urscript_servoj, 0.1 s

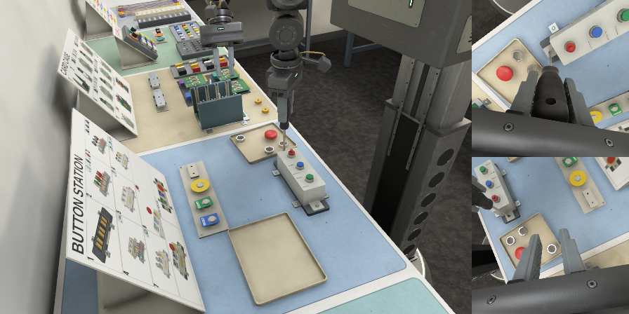R joints 91 59 -97 133 -51 -5 91, 432 -206 237, 19 52 -83, 94 -34 0, 24. L joints 99 -12 -109 113 -68 0 163, 342 -43 167, 0 0 -100, 77 64 0, 33. Torso joints 859. Base. Camera 717 589 617, -27 -73 -62, -91 40 -8
servoj([1.5965, 1.0361, -1.6963, 2.3226, -0.8968, -0.0865, 1.5888]) # right
rq_move(199) # right
servoj([1.7254, -0.2019, -1.8990, 1.9658, -1.1799, 0.0051, 2.8421]) # left
rq_move(179) # left
set_torso([0.859])
set_base([0.000, 0.000, 0.0000])

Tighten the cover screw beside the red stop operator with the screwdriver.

servoj([1.6028, 1.0367, -1.6941, 2.3224, -0.9004, -0.0794, 1.5927]) # right
servoj([1.7608, -0.2147, -1.9356, 1.9623, -1.1255, 0.0238, 2.4360]) # left
rq_move(254) # left
set_torso([0.856])
set_base([0.000, 0.000, -0.0001])
